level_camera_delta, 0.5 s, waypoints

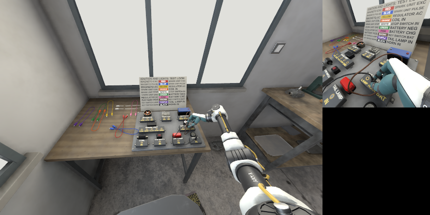R 209 606 523, -63 72 -30, -43 0 90, 0, tips 15 35 125, 16 56 126, 7 45 63, -10 43 56, -22 41 51. Base. Camera 666, 1 64 76, 100 -1 0

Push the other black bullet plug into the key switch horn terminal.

R504502500500500500502t500497499i500505499m500499506r500498505l501498507 B500500500
